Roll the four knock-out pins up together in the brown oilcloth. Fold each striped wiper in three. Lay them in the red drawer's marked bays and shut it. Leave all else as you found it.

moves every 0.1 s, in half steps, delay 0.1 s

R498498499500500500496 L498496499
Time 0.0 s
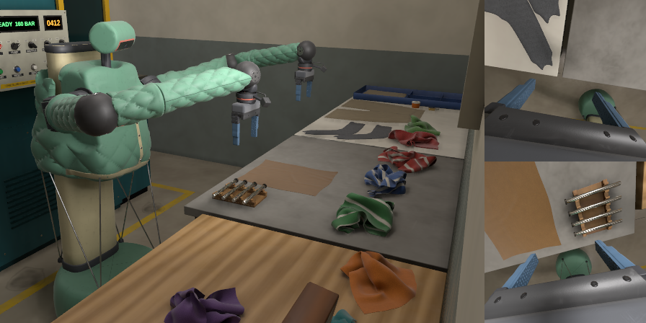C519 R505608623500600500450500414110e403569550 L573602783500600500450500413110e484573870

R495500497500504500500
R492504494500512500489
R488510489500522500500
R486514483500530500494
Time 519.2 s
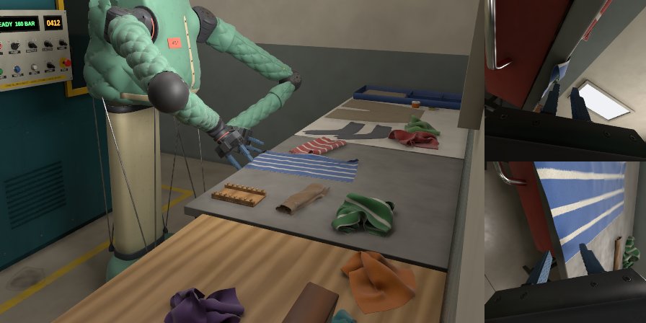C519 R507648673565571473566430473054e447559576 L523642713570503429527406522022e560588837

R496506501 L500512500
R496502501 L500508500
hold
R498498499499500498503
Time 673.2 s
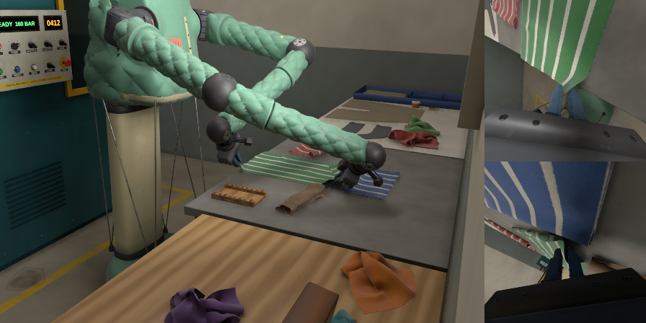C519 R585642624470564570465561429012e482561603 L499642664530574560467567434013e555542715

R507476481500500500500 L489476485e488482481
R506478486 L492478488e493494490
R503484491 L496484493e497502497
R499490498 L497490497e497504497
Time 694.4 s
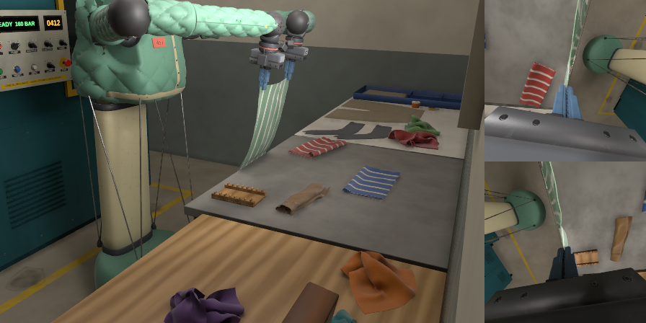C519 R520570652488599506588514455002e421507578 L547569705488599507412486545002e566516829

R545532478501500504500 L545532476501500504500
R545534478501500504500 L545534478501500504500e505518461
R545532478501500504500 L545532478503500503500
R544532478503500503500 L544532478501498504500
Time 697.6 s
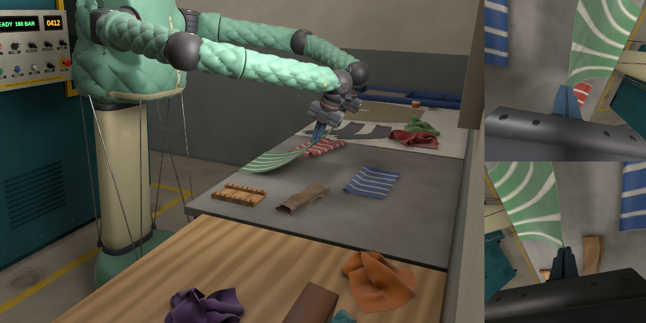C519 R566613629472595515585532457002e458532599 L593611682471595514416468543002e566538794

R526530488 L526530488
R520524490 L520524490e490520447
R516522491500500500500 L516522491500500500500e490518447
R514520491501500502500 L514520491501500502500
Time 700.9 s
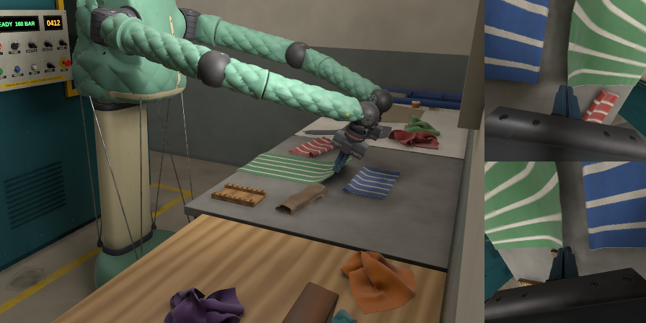C519 R582632621468593516583536458002e476546621 L610631673468593516417464542002e559549770

R481478508498500492500 L480478510498500494500e501490504
R476474511498500492500 L474472510496500493500e505492511
R471474513498500492500 L473474513495500491500
R473472513495500491500 L474474512495500491500
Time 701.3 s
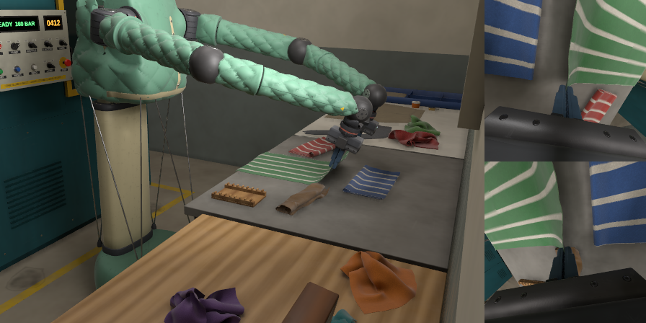C519 R579629623473595514585531457002e471542613 L606627675473595514415469543002e562545777

R471476513495500489500 L473476515495500489500
R471478515494500487500 L469476516494500487500
R465478517493500483500 L464476518491500484500
R464476518492500480500e464482465 L462476518490500482500
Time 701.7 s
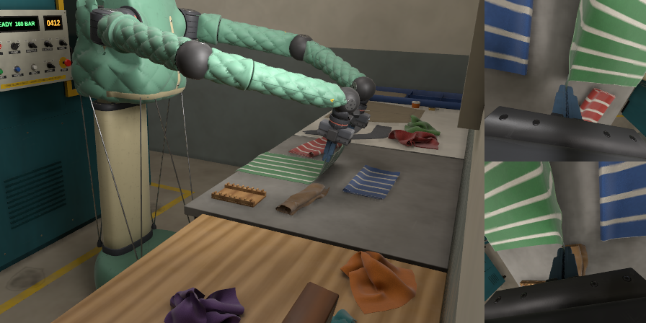C519 R573624626483598508588519456002e459536601 L599623679483598509413481545002e565541792

R462476518492500480500 L462478520490500480500
R462478518490500480500 L462478518490500480500
R462484518489500478500 L462482518489500478500e503490537
R464488518489500478500 L462488518489500478500e502492533
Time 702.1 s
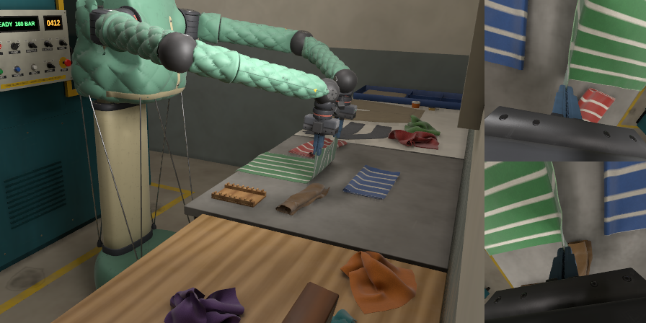C519 R565620630498600500589502455002e448530592 L592619683498600501411498545002e567537804

R465496517492500480500 L464496518490500480500e501496529
R467500516492500480500 L465502517490500480500e499506530
R467502516489500478500 L465504517489500478500e498508528
R467502514489500478500 L467502516489500478500
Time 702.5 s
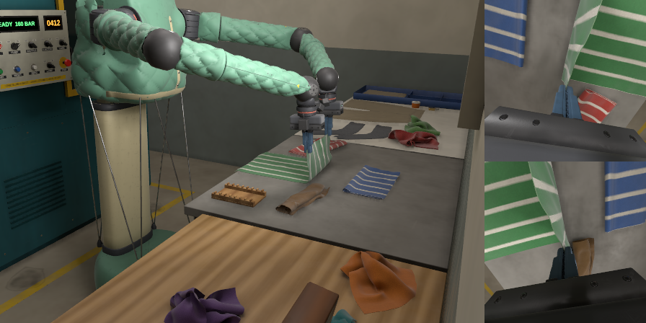C519 R558620633513599493588485455002e440528586 L585619686514599493412515545002e567536814

R467504516489500478500 L465502517490500480500
R467506514489500478500 L465506517490500480500
R467510516489500478500 L467512516489500478500
R467516514489500478500 L469518516489500478500
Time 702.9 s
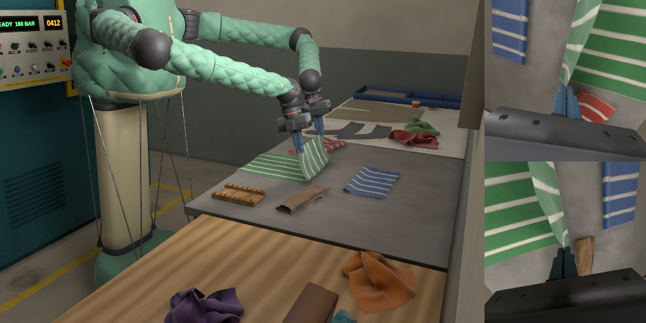C519 R552622636528595485585468457002e433529582 L578621689528595486415532543002e566537820

R471520515489500478500 L471520515489500478500
R473524515489500478500 L471522513489500478500
R471526515489500478500e489528497 L469524514489500478500
R471524515489500478500 L471524515489500478500e495528504
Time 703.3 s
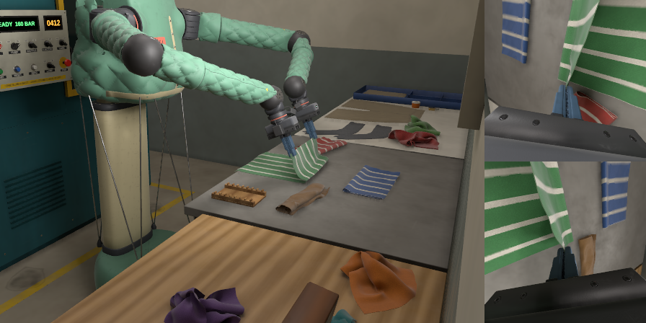C519 R547626639541589479579454460002e429533581 L573625692540589480420545540002e565540824

R473522515490500480500 L473522515490500480500e495526504
R474522512492500481500 L473524513490500482500
R478522511493500483500 L476524510491500484500
R480522510493500485500 L480524508493500485500
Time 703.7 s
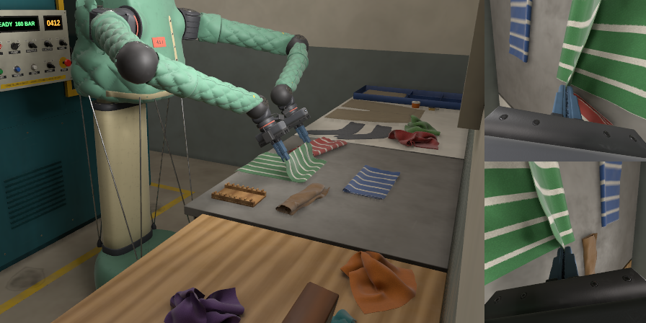C519 R541632641553580473571440463002e424540579 L567631695553580473428560536002e564547827

R484520509492500488500 L484522509494500487500
R483522507492500488500 L484520509494500487500
R483522507493500485500 L484522509494500487500
R483520507494500487500 L483520507493500485500
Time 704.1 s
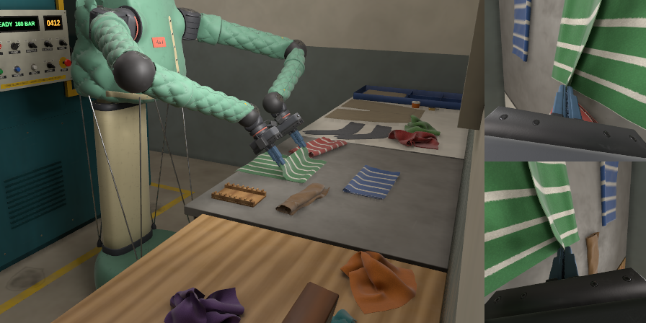C519 R538637643560574469566432467002e421546580 L564636696560574470434567533002e562553828

R487516506495500489500 L485518507495500489500
R489514505495500491500 L489514505495500491500
R491514505496500493500 L493512504496500493500
R493512504496500495500 L491514505496500495500e499510490
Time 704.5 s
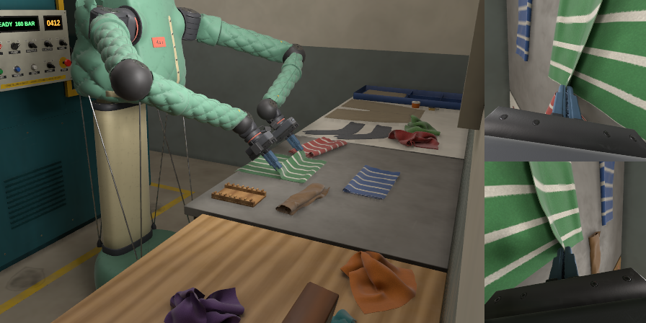C519 R536641644565569467561427469002e420551580 L562640698565569467439573531002e561557828

R495510504498500494500 L493510504499500496500e500506487
R496504501 L496504501499500496500e500508492
hold
hold
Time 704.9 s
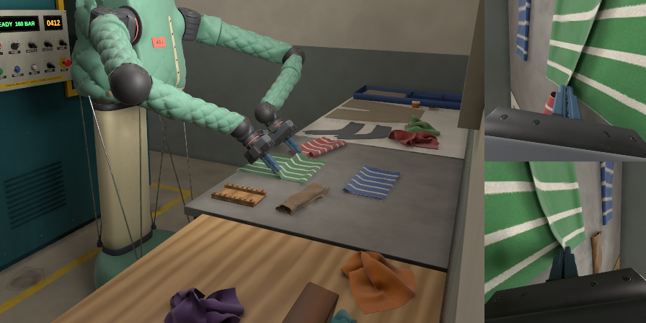C519 R536643644566567466560426470002e419553580 L561642698566567466440574530002e561558828

hold
R498498501
hold
L499496502
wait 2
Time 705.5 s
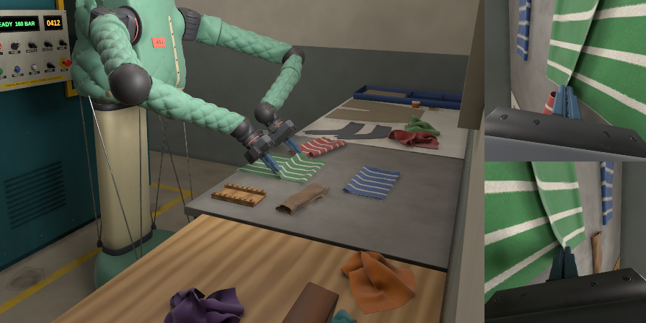C519 R535643644566567466560426470002e419553580 L562642698566567467440574530002e561558828

hold
R498496501500500500510 L498496501500500500510
R498496501500500500504 L496496501500500500504
L496496501500500500507
R497496503500500500497
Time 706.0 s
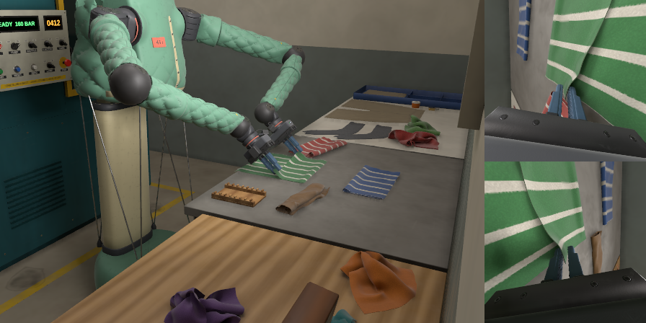C519 R535642644566567467560426469002e419553580 L561641698566567467440574530008e561558828

L498496501500500500497
hold
hold
L498498501499500498506
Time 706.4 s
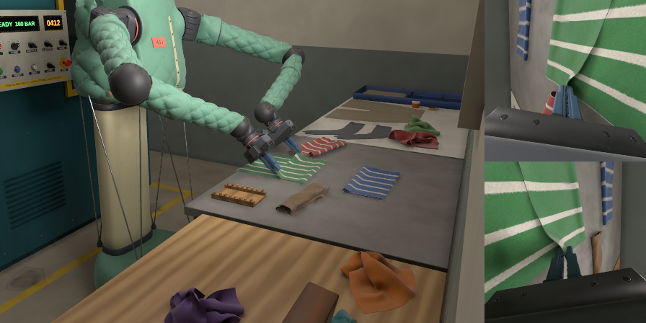C519 R535642645566567467560426469007e419553580 L561641698566567467440574530002e561558828

hold
L498498501500500500500
R498498501499500498504 L499496502500500500505
R498496501 L497496503
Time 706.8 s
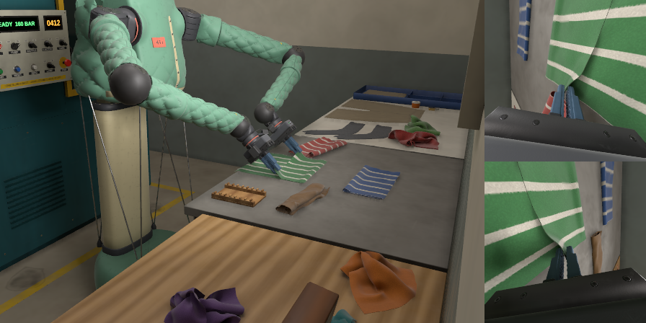C519 R535642645566567467560426469007e419553580 L561641698566567466440574530011e561558828

R494494502500500500505 L495494504
R489488505 L489488505
R484482509 L483482507500500500503
R481478512e504490499 L480478508
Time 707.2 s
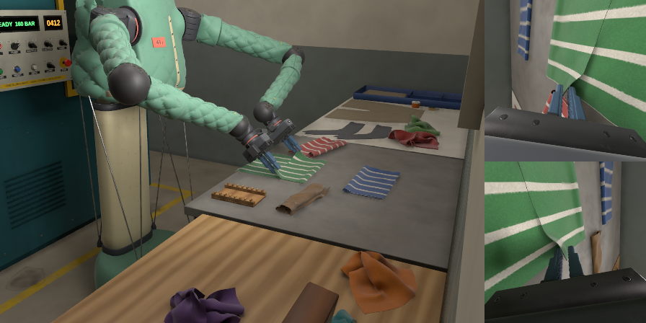C519 R534641645566567467560426469012e418553580 L560640699566567466440574530014e561558829

R480478510 L480478510
R484482509 L484484509
R489490505 L491490505
L494494502
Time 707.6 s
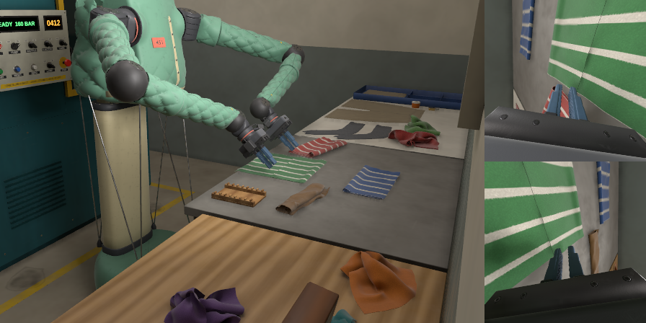C519 R531638647566567467559426469012e417551579 L557637701566567466440574530014e561557830

hold
hold
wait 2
R496496501
hold
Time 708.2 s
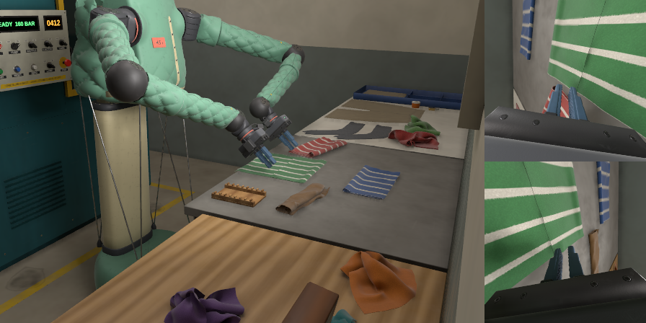C519 R531638647566567467560426469012e417551579 L556637701566567466440574530014e561557830

R496496501
hold
hold
R486492509497500497504 L487494506499502496503
R473488515495500491508 L473490513496502493506
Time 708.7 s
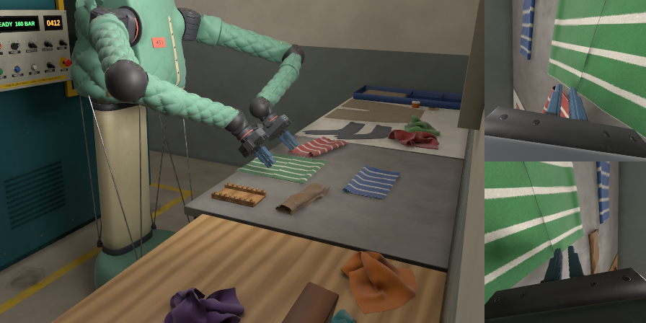C519 R530637647567566466559425470012e416551579 L556636701567566466441575530014e561557831

R456484522494498487500 L458486521494504487500e496508507
R447482525491498484504 L451482525491504484504e494512508
R441484526490500482500 L445482525490504482500e492520509
R440488529490500482503 L441488526490504482503e491526505
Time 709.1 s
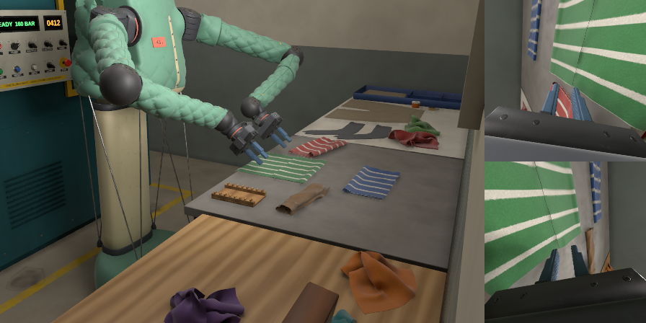C519 R519634652574557463551418475024e411555578 L546633706572557461450582527024e559560833

R444494528493500483500 L443496526493504483500
R442504528493500485503e485532505 L442506528493504485503
R442510528494500487500e487532506 L440512529492504488500
R444510528494500487503e488532508 L443510526492504488503
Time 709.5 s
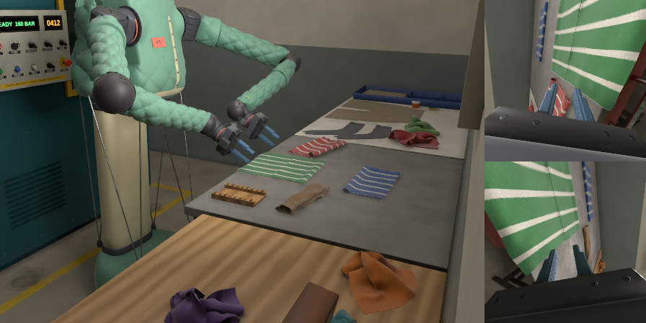C519 R508634658579547461542412479030e407561578 L535634711576547456459588524030e557566835

R442512528494500487500e486536509 L439512527492504488500
R444512528492500488500e488536510 L443514526494504487500
R451524525493500490500e493540512 L449526526495504489500
R459532523495500489500e496540516 L458534521495502489500
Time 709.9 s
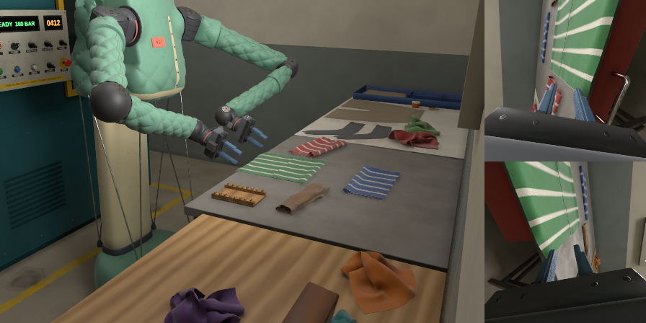C519 R497638663583538459535408483033e404569580 L523638716578538451468592521033e554573835

R472536517497500490500 L472536517496502493500
R484524509 L484524509497500497500
R493514504 L493512504498500499500
hold
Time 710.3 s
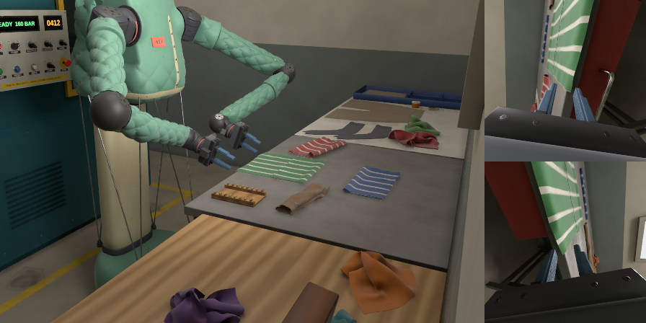C519 R493644666584534458531406484033e403574582 L519644719579535450471594518033e552578835

hold
hold
R500502500498500499500 L502502499499500498500
R503506497497500497500 L503508497
R505512494497500497500 L505514496499500496500
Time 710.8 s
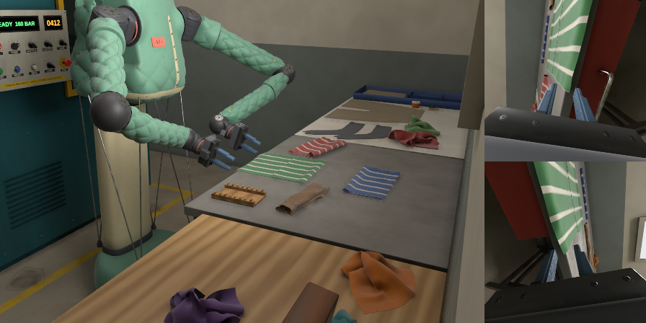C519 R493645665584533458530406485033e403575583 L520645718579534449472594518033e551579834

R506516494499500496500 L507516496496500495500
R508518493498500494500 L509516495496500495500
R510516493498500494500e512506505 L510516493496500495500e502504487
R512512492496500495500 L512514492
